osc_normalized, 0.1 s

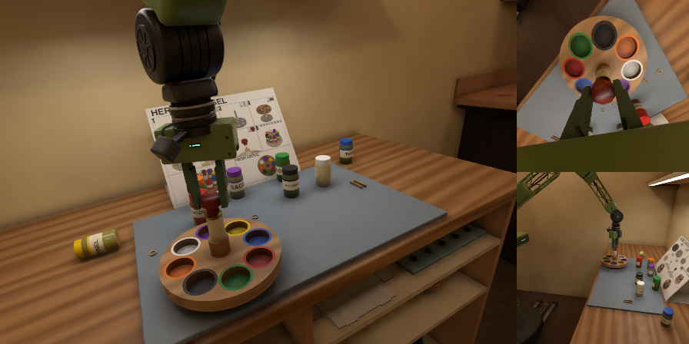R 912 190 152, 0 0 -100, 48 88 0, 34. Base. Camera 512 274 372, 84 -37 -39, -44 -89 -11

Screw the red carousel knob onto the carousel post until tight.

[0.000, 0.000, -0.002, -0.001, 0.000, -0.246, 0.53, 0.000, 0.000, 0.000]
